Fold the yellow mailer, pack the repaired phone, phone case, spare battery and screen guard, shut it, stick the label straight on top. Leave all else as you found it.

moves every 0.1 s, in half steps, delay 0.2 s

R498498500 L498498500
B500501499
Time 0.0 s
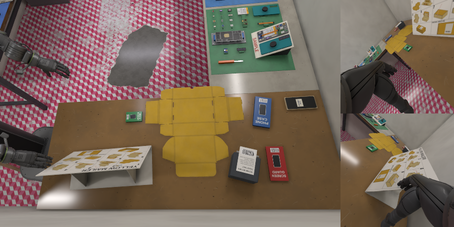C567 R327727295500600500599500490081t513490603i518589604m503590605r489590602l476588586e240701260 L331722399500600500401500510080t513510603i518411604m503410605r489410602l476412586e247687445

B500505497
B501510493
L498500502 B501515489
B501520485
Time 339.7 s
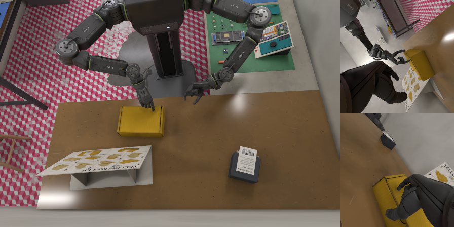C567 R445752366500599485544487411035t513509604i512576605m506537562r492534556l482532550e364684404 L497735361452522415588509453021t513484605i513438605m505464563r492466555l482467550e579700443

R498508504i501489500
Ri501489500
Ri501489500
Ri501488500
hold
Ri502487500
hold
R496508504i502486500
hold
Ri502485500
R498498504e504490496 L498488502e498490498
R498482504e504474496 L498472502e498474498
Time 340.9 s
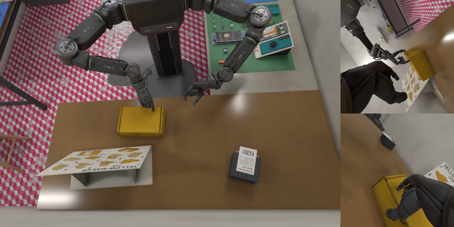C567 R445752366500599485544486411035t513509604i512575605m506537562r492534556l482532550e364685404 L497735361452522415588509453021t513484605i513438605m505464563r492466555l482467550e579700443

R498462504i502485500e504454496 L498454502e498454498
R498444502i500495500e502442498 L498440502e498442498
R498434502i499507500e502436500 L500436502e498438498
R500438502i498509500e502440498 L500440502e498442496
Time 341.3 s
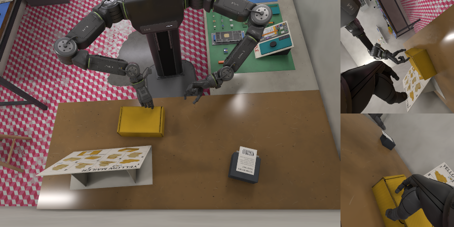C567 R445750366499599486544488411028t513509604i514561605m506537562r492534556l482532550e364682404 L497732361452523415588509453021t513484605i513438605m505464563r492466555l482467550e579697443

R500454502i499508500e502452498 L500454502e498454496
Le498474498
hold
R498496502
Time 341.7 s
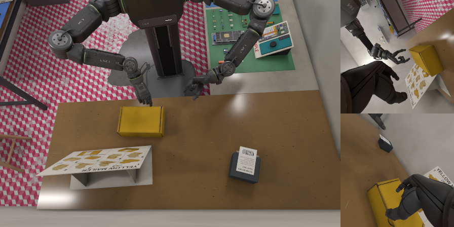C567 R445740366499599486544488411032t513509604i513569605m506537562r492534556l482532550e365672404 L497722361452522415588509453021t513484605i513438605m505464563r492466555l482467550e579687443

hold
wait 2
Li500499500
Lt500503500i500495501m499500504
Lt500511501i502486502m499495521
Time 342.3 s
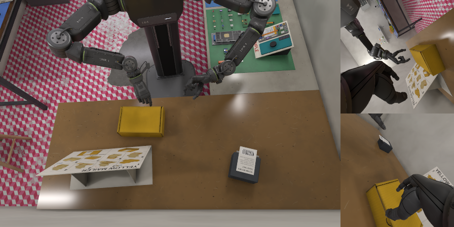C567 R445739366499599486544488411032t513509604i513570605m506537562r492534556l482532550e365670404 L497721361453523415588509453021t513484605i513438605m505464563r492466555l482467550e579686443

Lt500520500i504479500m499479536
Lt500522499i505483499m501452536
Lt500516497i504489497m502453521
Lm500471505
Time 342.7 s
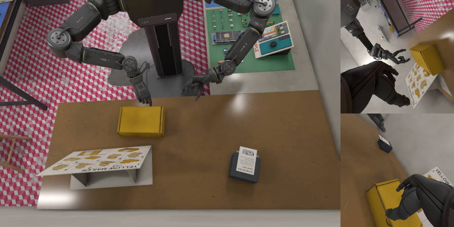C567 R445739366499599486544488411032t513509604i513570605m506537562r492534556l482532550e365670404 L497721361453523415588509453059t513502605i517417606m505443600r492466555l482467550e579686443

Lm500487499
Lt500501500m500494500
hold
hold
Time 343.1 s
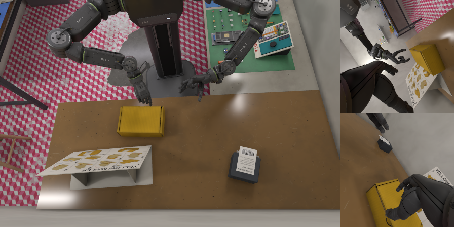C567 R445739366499599486544488411032t513509604i513570605m506537562r492534556l482532550e365670404 L497721361453523415588509453080t513510603i520414605m505413605r492466555l482467550e579686443

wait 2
R480496496502484502500t500504500i500497500 L523504494517494517500t500493501i500501500m500503500
R461492491506468503500t500506500i500495500 L548512484535486535500t500487501i500506500m500509500
R445488487508456503500 L568518478548480548500t500485501i500509500m500512500
R439484487508454503500t500504500i500495500e443478551 L574518474553478555500t500487500i500507499m500512500
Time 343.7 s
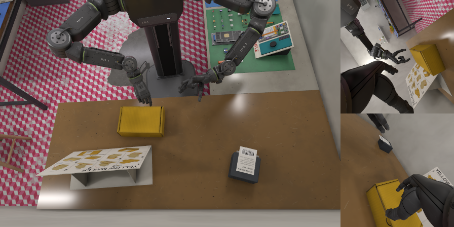C567 R443739366499599487548489413030t513510604i513569605m506537562r492534556l482532550e362669406 L498721360453524415588515455079t513506604i520417606m505412605r492466555l482467550e580687444

R439484487506454501500t500504500i500496500e454482546 L576520475553478555500t500488500i500508499m500512500
R439484485506454501500t500513498i501486498m500500498r500500498l501501499e462484541 L579520473553478555500t500493500i500510500m500512500
R439484483506452501500t500501500i500497500m499500500r499500500l501500500e469488535 L579520473553478555500t500493500i500511500m500512500
R437484483506452503500i500502500m500500501e473500530 L578520475553478555500t500494500i500501500m500501500
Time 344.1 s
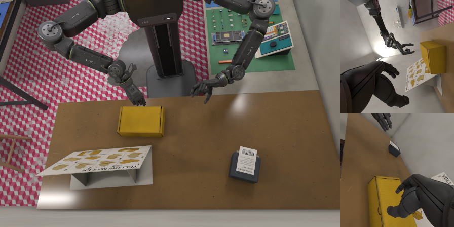C567 R435737364500600491567493426022t513515604i513564605m506537562r492534556l482532550e355666412 L509725357454534418583548473053t513491604i520426606m505426605r492466555l482467550e580690446

R439484483506452503500i499506501r500500501l500500501e476518524 L578520475553478555500t501484497i500504499m500504498r500500498l500500498
R439484485508452503500 L578520475553478555500t500499500i500503500m500503500r500501500l501500500
R441484487508452501500 L579520473553478555500t500494499i500508499m500507499r500500499l500500499e496506496
R441484487508450501500 L579522473554478553500t499506501i500502500m500501501r500500501l500500501e495504492
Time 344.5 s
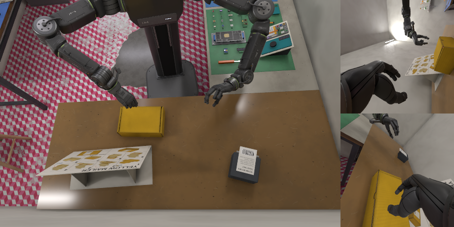C567 R425735360501600494584496446019t513517604i513561605m505537562r491534556l482533550e350666418 L522729353451543424565576501035t513481604i520433605m505434605r492466555l482467550e580693447

R441484487508450501500 L579522473554478553500
R445486487508452501500 L574520474552478551500
R462488493504466500500 L554516483537484537500
R480494496 L529508492520490520500
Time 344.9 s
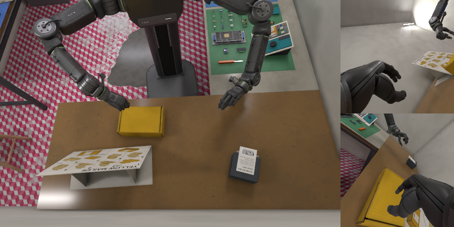C567 R415733358500600499595499470021t513516604i512562606m506537563r492534556l482533550e348670419 L535732348445549432537587533031t512482604i520438605m505438605r492466555l482467550e580693446

hold
R498498502
hold
hold
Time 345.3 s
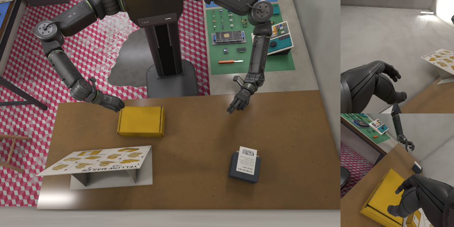C567 R410731356500600501599500485021t513516604i512562606m506537563r492534556l482533550e348672418 L542735346441550436519585549033t512483604i520438605m505437605r492466555l482467550e580694446

B503501501
B512502505
B525504511
B537507517
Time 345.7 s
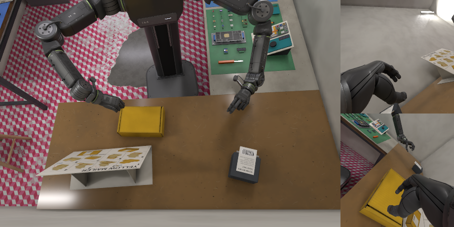C567 R410731356500600501599500485021t513516604i512562606m506537563r492534556l482533550e349672418 L542734346442550436519585549033t512483604i520438605m505437605r492466555l482467550e580694446

B545509520
B548509521
B547508521
R497496508500500500500 B542508519
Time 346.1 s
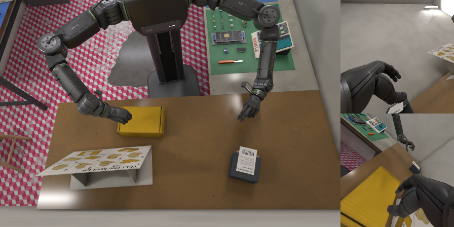C567 R422732338500600501599500490021t513516604i512562606m506537563r492534556l482533550e356672400 L554735334445550433517585550033t512483604i520438605m505437605r492466555l482467550e585694438

B532506515
B520504509
hold
hold
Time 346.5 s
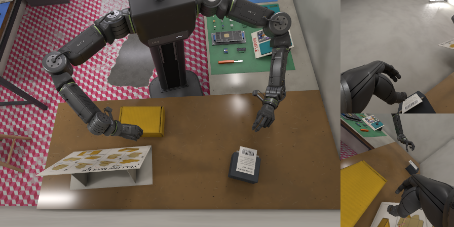C567 R435732320500600502600500495021t513516604i512562606m506537563r492534556l482533550e366672378 L567735323448550431514585551033t512483604i520438605m505437605r492466555l482467550e594694428

hold
hold
hold
hold
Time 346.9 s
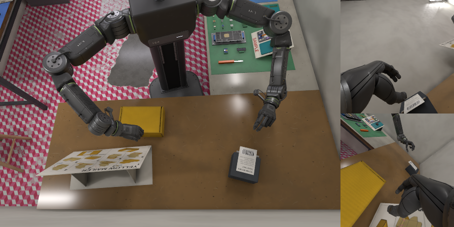C567 R435731321500600501600500495021t513516604i512562606m506537563r492534556l482533550e367672376 L567734324449550430514585550033t512483604i520438605m505437605r492466555l482467550e595694428

hold
hold
hold
hold
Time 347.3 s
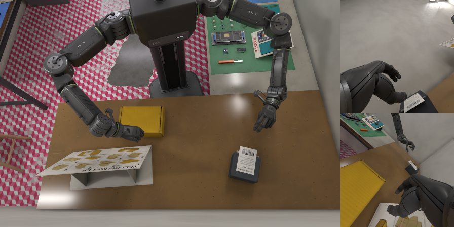C567 R435732320500600502600500495021t513516604i512562606m506537563r492534556l482533550e367672375 L567735323449550430514585551033t512483604i520438605m505437605r492466555l482467550e594694427

hold
L495518492t500498500i500503500m500503500
L492538481t501495499i500502500m500503499
L488554473t500498500m500502500
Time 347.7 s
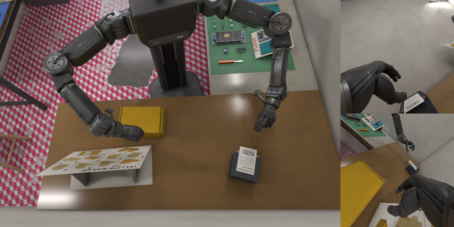C567 R435731320500600502600500495021t513516604i512562606m506537563r492534556l482533550e367672375 L567735323449550430514585551033t512483604i520438605m505437605r492466555l482467550e594694427

L487560469t500497500i500501500m500502500
L487560467t501492499i500504499m500504499r500500498l501500498
L485560465t500499500i500501500m500501500r500500501l501500500
L484550458t500503500i500499500m500499500r500500501
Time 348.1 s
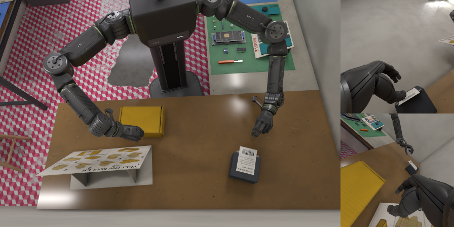C567 R435731320500600502600500495021t513516604i512562606m506537563r492534556l482533550e367672375 L566743319448550431514585551026t513480604i520440605m505441605r492466555l482467550e591699421

L482538450r500500501l500500501
L481524442
L481514440
L486504455
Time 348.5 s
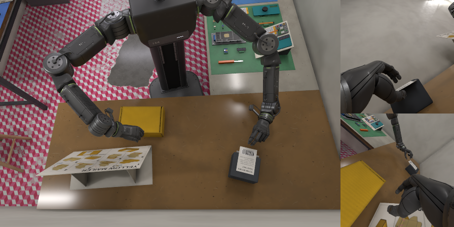C567 R435731320500600502600500495021t513516604i512562606m506537563r492534556l482533550e367672375 L563751311448550431514585551027t513480604i520440605m505441605r492466556l482467550e583706412

hold
L497498494500498500500
hold
hold
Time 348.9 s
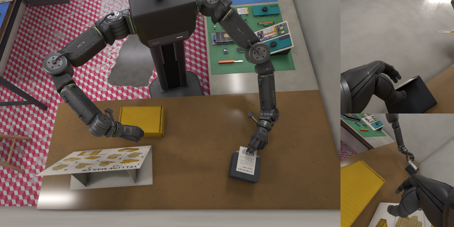C567 R435732320500600502600500495021t513516604i512562606m506537563r492534556l482533550e367672375 L561753304448550431514585551028t513481604i520440605m505441605r492466556l482467550e574710404

Lt500498500i500501500m500502500
Lt500496500i500504500m500505500
hold
Lt500497500i500504500m500505500
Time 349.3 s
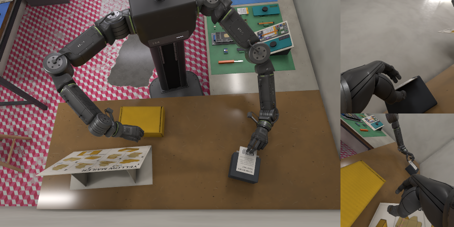C567 R435731320500600502600500495021t513516604i512562606m506537563r492534556l482533550e367672375 L561753304449550430514585551026t513480604i520441605m505442605r492466556l482467550e574710404

Lt500497500i500504500m500505500
Li500504500m500505500
Lt500497500i500504500m500505500
Lt500497500i500504500m500505500
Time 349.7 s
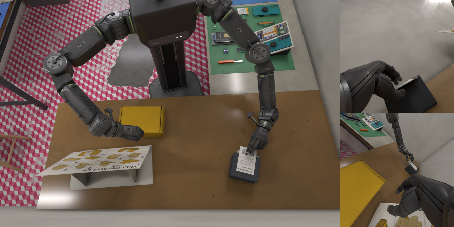C567 R435731320500600502600500495021t513516604i512562606m506537563r492534556l482533550e367672375 L561753304449550430514585551016t513476604i520446605m505448605r492466556l482467550e574710404

Lt500497500i500504500m500505500
Lt500497500i500504500m500505500
Lt500497500i500504500m500505500
Lt500497500i500504500m500500499
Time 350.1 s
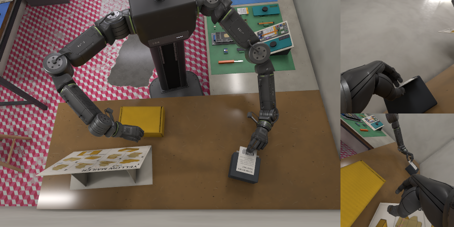C567 R435731320500600502600500495021t513516604i512562606m506537563r492534556l482533550e367672375 L561753304449550430514585551008t513473604i520451605m505454605r492466556l482467550e574710404

Lt500496500i500505500m500500499
Lt500495500i500505500
Li500503500
Lt500498499m499502499
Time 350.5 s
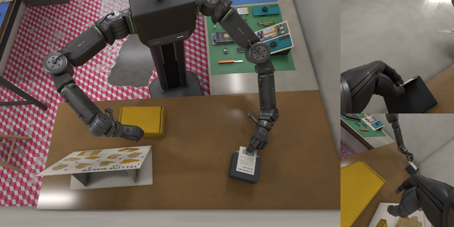C567 R435731320500600502600500495021t513516604i512562606m506537563r492534556l482533550e367672375 L561753304449550430514585551003t513471604i520456605m506454605r492466556l482467550e574710404

Lt500492497i499504498m499505498r500500499l500500499
Lt501486495i498507497m499508497r500500497l500500498
Lt502484494i498507497m499508496l501500498
Ll501500498
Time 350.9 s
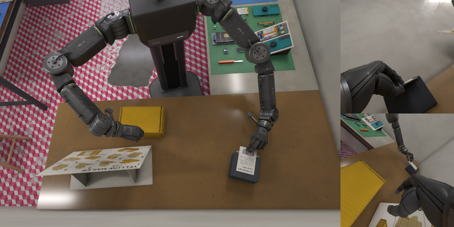C567 R435731320500600502600500495021t513516604i512562606m506537563r492534556l482533550e367672375 L561753304449550430514585551000t513469604i520458605m505454605r492466554l482467549e574710404

Li498507497m500509496r500500498l501500498
Lt502487495r500500498
Lm500509495r500500498l500500498
Lt501487495r500500498l500500498
Lr500500498
